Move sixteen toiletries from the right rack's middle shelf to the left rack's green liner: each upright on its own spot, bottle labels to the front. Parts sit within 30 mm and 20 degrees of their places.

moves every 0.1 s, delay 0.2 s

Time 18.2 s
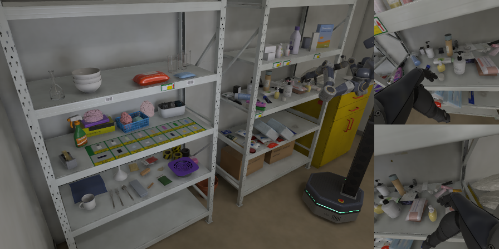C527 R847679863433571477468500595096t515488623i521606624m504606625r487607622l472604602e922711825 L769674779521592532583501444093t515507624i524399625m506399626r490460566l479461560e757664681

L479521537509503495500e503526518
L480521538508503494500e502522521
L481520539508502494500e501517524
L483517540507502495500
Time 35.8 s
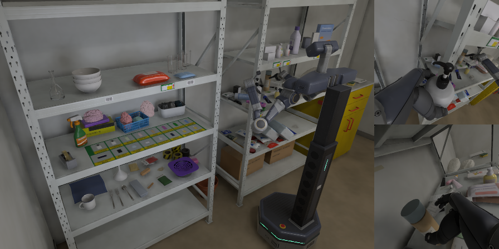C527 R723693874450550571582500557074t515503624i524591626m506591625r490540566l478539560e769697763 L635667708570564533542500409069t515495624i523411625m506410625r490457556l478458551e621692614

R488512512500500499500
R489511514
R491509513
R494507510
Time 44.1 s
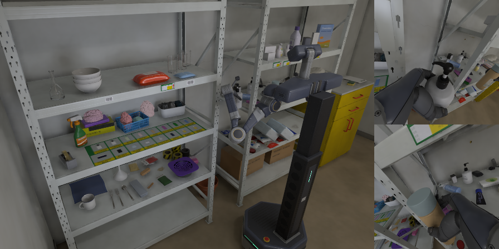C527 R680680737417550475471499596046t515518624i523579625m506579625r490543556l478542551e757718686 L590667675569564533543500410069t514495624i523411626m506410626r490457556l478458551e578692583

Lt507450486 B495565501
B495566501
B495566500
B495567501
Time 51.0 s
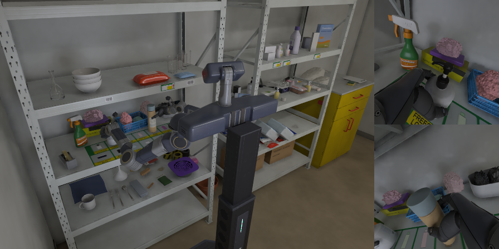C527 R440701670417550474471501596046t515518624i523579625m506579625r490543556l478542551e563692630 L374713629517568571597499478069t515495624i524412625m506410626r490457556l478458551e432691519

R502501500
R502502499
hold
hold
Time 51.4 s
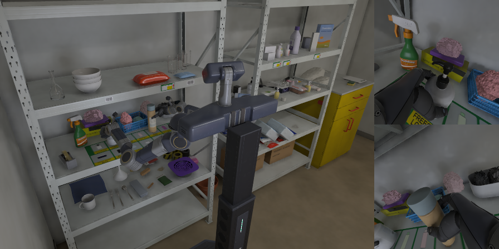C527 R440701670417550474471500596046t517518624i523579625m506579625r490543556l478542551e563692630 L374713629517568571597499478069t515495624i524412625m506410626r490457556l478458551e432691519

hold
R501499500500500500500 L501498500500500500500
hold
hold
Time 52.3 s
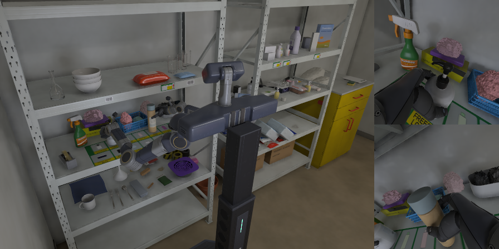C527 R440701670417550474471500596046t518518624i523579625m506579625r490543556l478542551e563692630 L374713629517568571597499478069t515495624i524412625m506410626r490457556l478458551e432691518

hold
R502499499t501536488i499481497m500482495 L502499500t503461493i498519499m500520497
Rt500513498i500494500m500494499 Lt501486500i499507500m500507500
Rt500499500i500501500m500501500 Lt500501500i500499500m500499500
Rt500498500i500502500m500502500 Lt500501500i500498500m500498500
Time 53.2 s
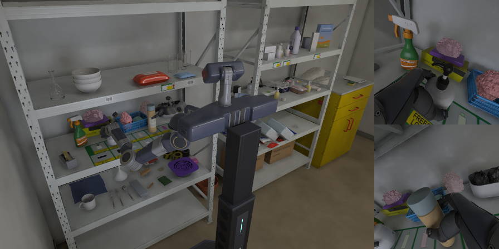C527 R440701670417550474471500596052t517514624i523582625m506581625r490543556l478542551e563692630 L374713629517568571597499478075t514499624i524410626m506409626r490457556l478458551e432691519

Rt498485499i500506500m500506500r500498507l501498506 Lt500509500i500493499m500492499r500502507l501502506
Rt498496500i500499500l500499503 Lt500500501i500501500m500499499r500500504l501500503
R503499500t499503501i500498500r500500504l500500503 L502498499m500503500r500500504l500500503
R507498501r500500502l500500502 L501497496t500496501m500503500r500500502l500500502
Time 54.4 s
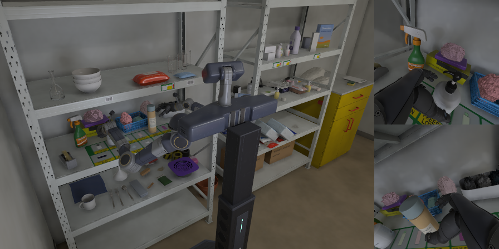C527 R455695672418551475471500596074t515502625i523592626m506592626r490541566l479540559e574695631 L372706620517568571598499478094t515508624i524399625m506399625r490460565l479460559e431690512

R547495481499501499500 L508488463497491500500l500501501e504502475
R547494480499501499500 L513493462497490500500e509508475
R547493479499501500500 L517497462497489500500e512511477
R546491480499501500500 L521497464497489500500e514511479
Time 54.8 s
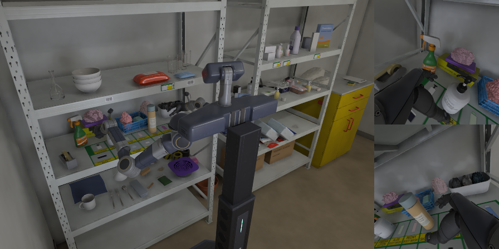C527 R475692666417551477474501596074t515502625i523592626m506592626r490541566l479540559e590702627 L373699606509571570599497490094t515508624i524399625m506399625r490460566l479461559e432690502

R546490481499501499500 L524497466497490499500e514511482
R546489481 L526496468496490498500e512509485
R546489481500500498500 L528496470495490498500e509506488
R547490481 L529495471495490497500e506502490
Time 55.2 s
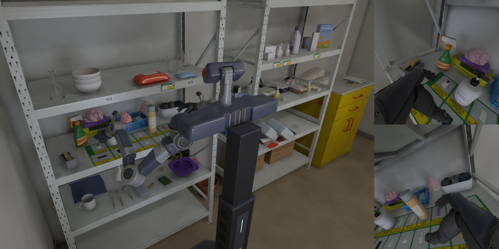C527 R495688657417551478476502597074t515502625i523592626m506592626r490541566l479540559e603708617 L381698589497573568600497507094t515508624i524399625m506399625r490460566l478461560e438696492

R547491482501500498500 L529494471494489496500e502499492
R547492482501500497500 L528493471494489495500e499496494
R547493482501499497500 L527493472494490495500e498495495
R544493484501499498500 L524494475495493497500e501497495
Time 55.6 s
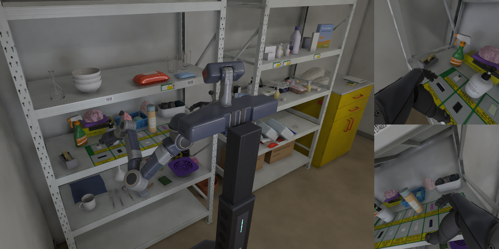C527 R516683649418553480478502597074t515502625i523592626m506592626r490541566l479540559e614712607 L392696575490578561597494524094t515508624i524399625m506399625r490460566l478461560e442697486

R540494486 L521495478497495498500e503499494
R532496488 L517496482498497498500e503500494
R524497491 L513497486499498499500e503500495
R513498495 L507498492
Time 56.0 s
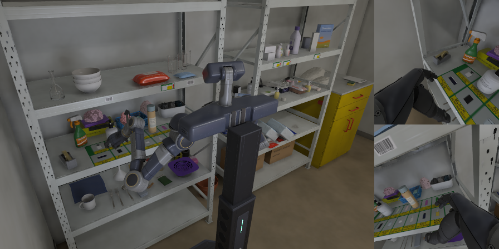C527 R533681643419556481478501597074t515502625i523592626m506592626r490541566l479540559e621714595 L401693565486582555593492535094t515508624i524399625m506399625r490460566l478461560e443696483

hold
hold
hold
hold
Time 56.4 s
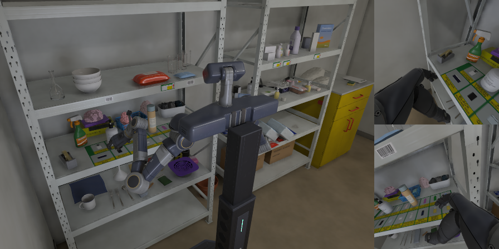C527 R541680639419556481477501597074t515502625i523592626m506592626r490541566l479540559e622715591 L406692560485583554592492538094t515508624i524399625m506399625r490460566l478461560e444697482

B500498500
B500495500
B500492500
B500489500
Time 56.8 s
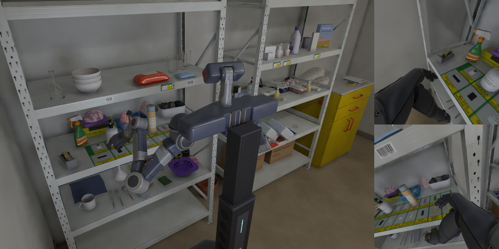C527 R541680639419556480477501597074t515502625i523592626m506592626r490541566l479540559e622715591 L406692560486583554592491538094t515508624i524399625m506399625r490460566l478461560e444696482

L503499501 B500486500
R503500500 B500483500
B500480500
B500476500
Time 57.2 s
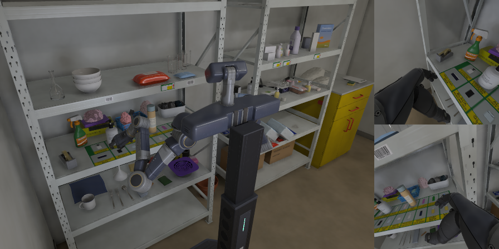C527 R545680642419556480477501597074t515502625i523592626m506592626r490541566l479540559e626715594 L410692563486583554592491538094t515508624i524399625m506399625r490460566l478461560e448696484

B500473499
B500470499
B500468500
B500465500
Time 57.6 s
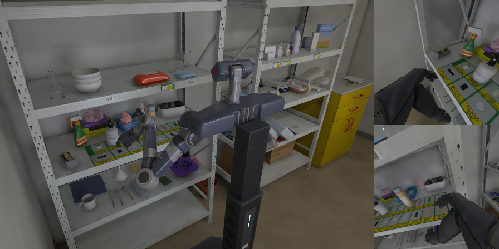C527 R554680647419556480477501597074t515502625i523592626m506592626r490541566l479540559e635715599 L418692568486583554592491538094t515508624i524399625m506399625r490460566l478461560e456697490

B499462500
B499459499
B500457499
B500454500
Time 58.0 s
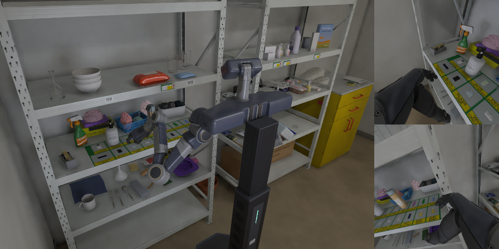C527 R567680656419556480477501597074t515502625i523592626m506592626r490541566l479540559e648715607 L432693577486583554592491538094t515508624i524399625m506399625r490460566l478461560e470697499

B500452500
B500450499
B500447499
B499445500
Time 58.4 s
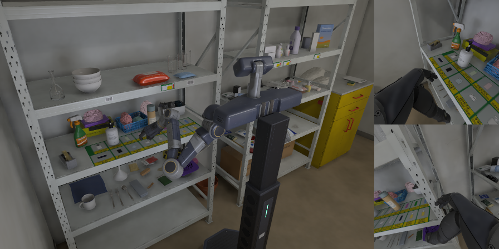C527 R585680667419556481477501597074t515502625i523592626m506592626r490541566l479540559e666715618 L449692588486583554592491538094t515508624i524399625m506399625r490460566l478461560e487697510

B499443500
B500441499
B500439499
B500438499
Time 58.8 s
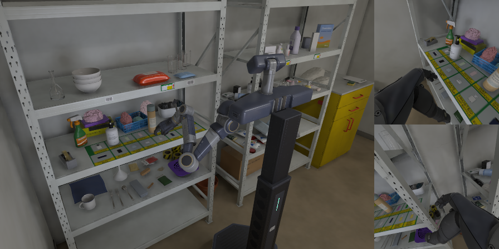C527 R605680680419556481478501597074t515502625i523592626m506592626r490541566l479540559e686715631 L470692601486583554592491537094t515508624i524399625m506399625r490460566l478461560e507697523

B500436500
B500435500
B499433499
B499432499
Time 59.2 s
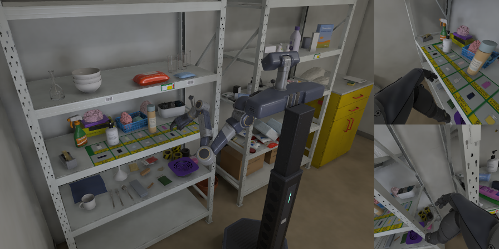C527 R629680695419556481478501598074t515502625i523592626m506592626r490541566l479540559e710715646 L493692617486583554592491537094t515508624i524399625m506399625r490460566l478461560e531697538

B500431499
B500430499
B500429499
B500429500
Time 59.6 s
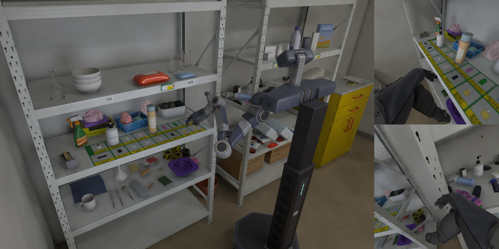C527 R652680709419556481478501598074t515502625i523592626m506592626r490541566l479540559e736715662 L516692631486583554592492537094t515508624i524399625m506399625r490460566l478461560e556697554

B500429500
B499428499
B499428499
B499428499
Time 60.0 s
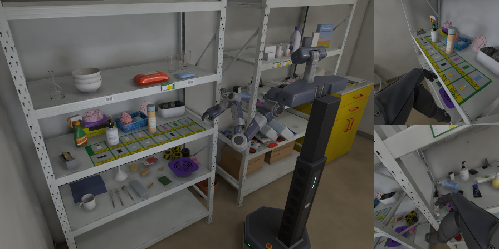C527 R683680728419556481478501598074t515502625i523592626m506592626r490541566l479540559e763715679 L546692650486583554593492537094t515508624i524399625m506399625r490460566l478461560e583697572

B500428499
B500428500
B500428500
B500429499
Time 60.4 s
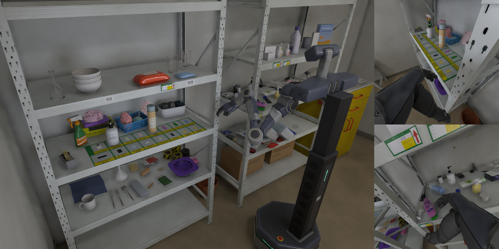C527 R711680745419556481479501598074t515502625i523592626m506592626r490541566l479540559e791715695 L574692668486583554593492537094t515508624i524399625m506399625r490460566l478461560e611697589

B500430499
B499431499
B499431499
B500432499
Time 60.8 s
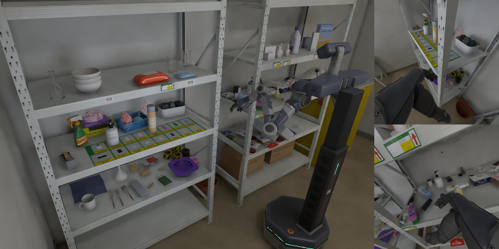C527 R738680762419556481479501598074t515502625i523592626m506592626r490541566l479540559e818715712 L601692685486583554593492536094t515508624i524399625m506399625r490460566l478461560e638697606

B500434500
B500435500
B499436499
B499438499
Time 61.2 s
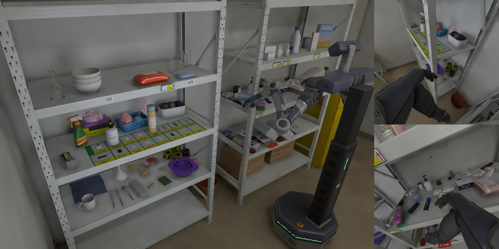C527 R764680778419556482479501598074t515502625i523592626m506592626r490541566l479540559e844715728 L627692701486583554593492536094t515508624i524399625m506399625r490460566l478461560e664697622

B500440500
B500442500
B500444499
B500446499
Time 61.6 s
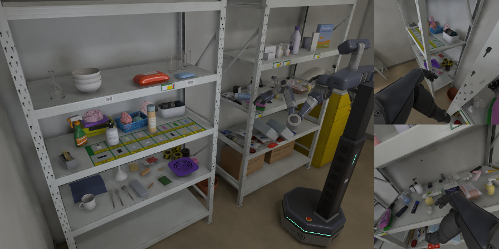C527 R785680791419556482479501598074t515502625i523592626m506592626r490541566l479540559e868715742 L649692714487583554593492536094t515508624i524399625m506399625r490460566l478461560e687697637

B500448500
B499450500
B500452499
B500455499
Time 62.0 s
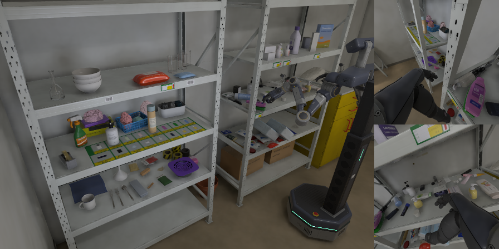C527 R809680805419556482479501598074t515502625i523592626m506592626r490541566l479540559e889715755 L672692729487583554593492536094t515508624i524399625m506399625r490460566l478461560e708697650

B500457500
B500460500
B500463499
B499466499
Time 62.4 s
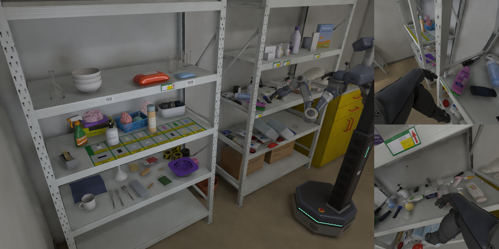C527 R827680816419556482479501598074t515502625i523592626m506592626r490541566l479540559e906715766 L690692740487583554593492536094t515508624i524399625m506399625r490460566l478461560e726697661

B499468500
B500471500
B500474500
B500478500
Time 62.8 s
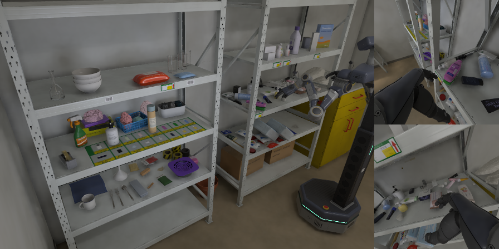C527 R840680824419556482479501598074t515502625i523592626m506592626r490541566l479540559e920715774 L703692748487583554593492536094t515508624i524399625m506399625r490460566l478461560e739697669

B500481500
B500484500
B500486500
B500490500
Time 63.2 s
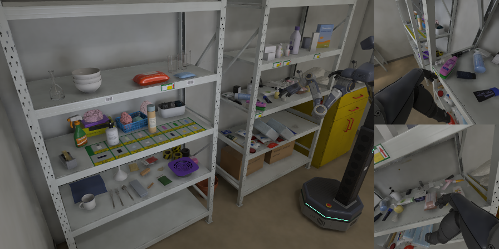C527 R849680830419556482479501598074t515502625i523592626m506592626r490541566l479540559e929715779 L712692754487583554593492536094t515508624i524399625m506399625r490460566l478461560e748697674

B500493500
hold
hold
hold
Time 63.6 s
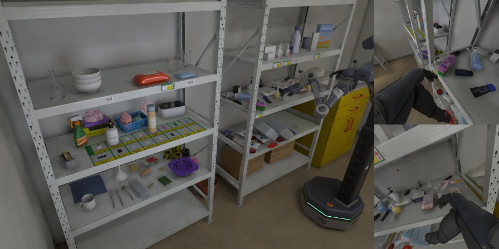C527 R853680832419556482479501598074t515502625i523592626m506592626r490541566l479540559e933715781 L716692756487583554593492536094t515508624i524399625m506399625r490460566l478461560e752697677

hold
hold
hold
L491502501499498500500t500496500i500504500m500504500
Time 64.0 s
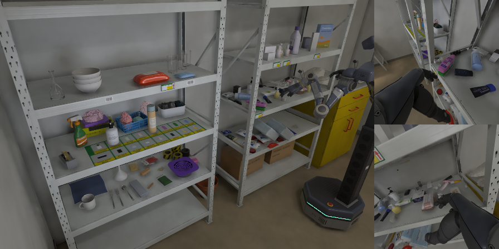C527 R853680832419556482479501598074t515502625i523592626m506592626r490541566l479540559e933715781 L716692756487583554593491536094t515508624i524399625m506399625r490460566l478461560e752697677

L479506501498495500500t500494500i500511500m500510500
L471509502497491499500i500505500m500505500
L466510503496487499500t499495500i500504500m500505500
L461510504495484499500t499498500i500500499m500501500e482486519
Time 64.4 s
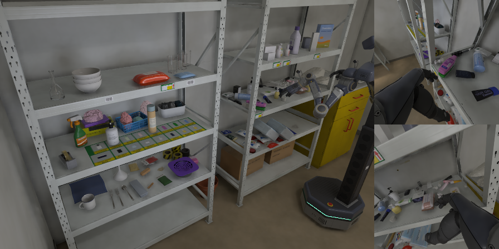C527 R854680832419556482479501598074t515502625i523592626m506592626r490541566l479540559e933715781 L713693756486584553592492538089t516505624i524402626m506401625r490460566l478461560e751696678

L458511504495483498500t500489501i500506500m500506500r500500499l501499499e481483522
L457510504494484498500t500497500i500502500m500502500r500501500e481483526
L457509503494484498500t501486501i500507501m500507500r500500499e482482529
L460506503494483498500t500503499i500499500m500499500r500500501
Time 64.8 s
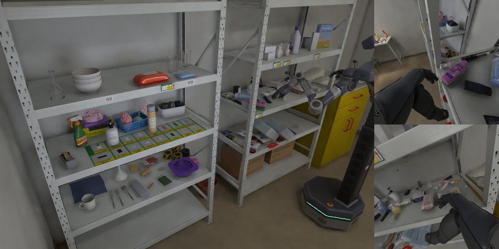C527 R853680832419556482480501598074t515502625i523592626m506592626r490541566l479540559e933715781 L694699758477588542580493559075t515498625i524409625m506408625r490460566l479461560e744690686

L464502504493484498500l500500501
L472500505494486498500
L479499505496489499500
L484498509497493500500r500500499
